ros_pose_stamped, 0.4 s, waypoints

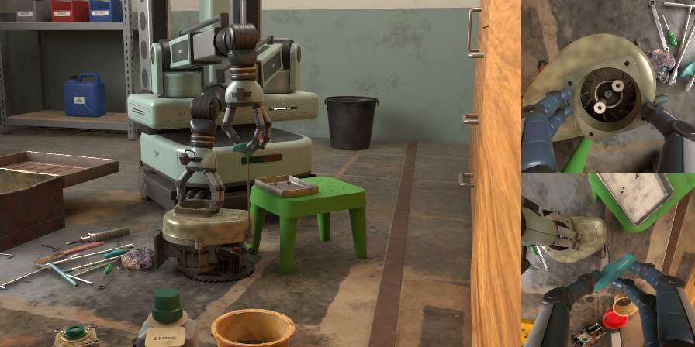R 655 -238 340, 4 2 -100, 63 78 4, 23, tips 0 -18 146, 12 35 149, -12 10 147. L 527 -313 166, 11 -15 -98, -87 -50 -3, 88, tips 0 53 145, 12 -54 146, -12 -51 145. Camera 1989 -900 585, -87 45 -21, 46 89 0
right_pose: {position: {x: 0.6545, y: -0.2378, z: 0.3396}, orientation: {x: 0.333, y: 0.942, z: 0.017, w: 0.015}}
right_gripper: {position: 0.0230}
right_thumb: {thumb_x: 0.0000, thumb_y: -0.0177, thumb_z: 0.1461}
right_index: {index_x: 0.0115, index_y: 0.0353, index_z: 0.1488}
right_middle: {middle_x: -0.0115, middle_y: 0.0095, middle_z: 0.1472}
left_pose: {position: {x: 0.5269, y: -0.3130, z: 0.1664}, orientation: {x: 0.862, y: -0.499, z: 0.085, w: 0.035}}
left_gripper: {position: 0.0880}
left_thumb: {thumb_x: 0.0000, thumb_y: 0.0527, thumb_z: 0.1449}
left_index: {index_x: 0.0115, index_y: -0.0537, index_z: 0.1464}
left_middle: {middle_x: -0.0115, middle_y: -0.0510, middle_z: 0.1450}

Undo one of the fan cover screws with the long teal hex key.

right_pose: {position: {x: 0.6546, y: -0.2365, z: 0.3382}, orientation: {x: 0.258, y: 0.966, z: 0.016, w: 0.013}}
right_gripper: {position: 0.0072}
right_thumb: {thumb_x: 0.0000, thumb_y: 0.0129, thumb_z: 0.1307}
right_index: {index_x: 0.0115, index_y: -0.0116, index_z: 0.1307}
right_middle: {middle_x: -0.0115, middle_y: 0.0039, middle_z: 0.1451}
left_pose: {position: {x: 0.5267, y: -0.3146, z: 0.1550}, orientation: {x: 0.843, y: -0.529, z: 0.088, w: 0.039}}
left_gripper: {position: 0.0726}
left_thumb: {thumb_x: 0.0000, thumb_y: 0.0172, thumb_z: 0.1401}
left_index: {index_x: 0.0115, index_y: -0.0256, index_z: 0.1449}
left_middle: {middle_x: -0.0115, middle_y: -0.0215, middle_z: 0.1435}
